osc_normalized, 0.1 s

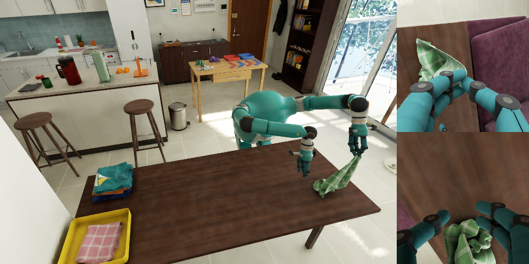R 603 -55 120, 21 -1 -98, -92 35 -20, 34, tips 0 -26 145, 12 25 147, -12 25 146. L 670 153 272, 41 1 -91, 89 -19 40, 0, tips 0 6 146, 12 -3 147, -12 -3 147. Base. Camera 1253 -731 959, -81 14 -58, 20 98 -5

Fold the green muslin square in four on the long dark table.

[0.000, 0.000, 0.000, 0.000, 0.000, 0.000, 0.46, 0.000, 0.000, 0.000, 0.000, 0.000, 0.000, 0.000, 0.000, 0.000, -0.001, -0.001, 0.005, 0.000, 0.000, 0.000, 1.00, 0.000, 0.000, 0.000, 0.000, 0.000, 0.000, 0.000, 0.000, 0.000, 0.000, 0.000, 0.000]
